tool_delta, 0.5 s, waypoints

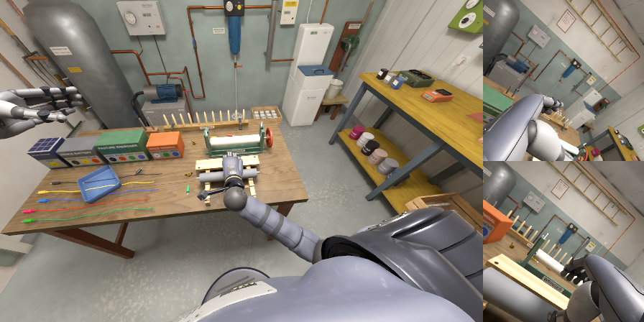R -55 541 415, -7 82 57, -10 -58 81, 60, tips 15 9 124, 21 84 125, 4 84 126, -12 85 122, -28 87 109. L -368 183 308, 89 20 41, 42 -3 -90, 96, tips 15 12 123, 21 -106 124, 4 -106 125, -13 -107 122, -28 -104 102. Base. Camera 666, 0 77 64, 100 0 0

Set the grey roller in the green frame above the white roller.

R501482496500500500501t500499500i500500500m500500500r500500500l500500500 L501500501 B500500500
